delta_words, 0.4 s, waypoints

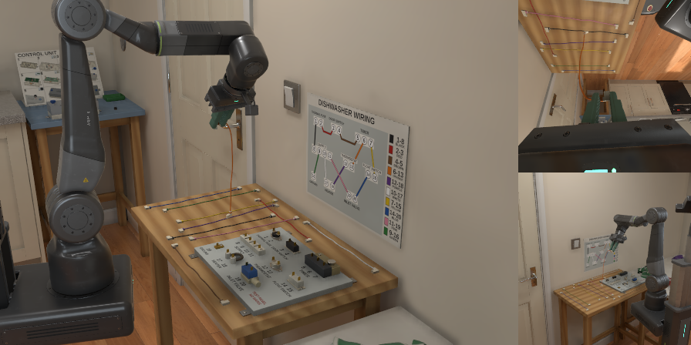R -109 387 1466, -37 79 49, -80 0 -60, 17. Base. Camera 723, 0 34 94, 100 1 0

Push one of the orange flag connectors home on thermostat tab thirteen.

R away 1 tipright 1 close 17 B500499500
